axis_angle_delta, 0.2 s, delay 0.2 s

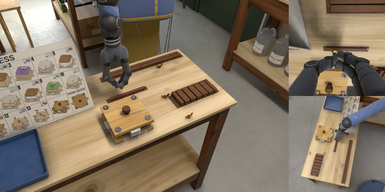R 794 -260 945, 17 3 -99, -22 97 -1, 0, tips 0 -8 176, 15 9 178, -15 6 178. Base. Camera 1572 -300 1626, -70 14 -70, 20 98 0

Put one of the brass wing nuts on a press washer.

position: 5.2 0.8 2.4; rotation: 0.06 0.17 0.98 29.1; thumb: 0.0 0.6 -0.3; index: 0.0 -0.8 -0.3; middle: 0.0 -0.4 -0.2
base: 0.0 0.0 0.0
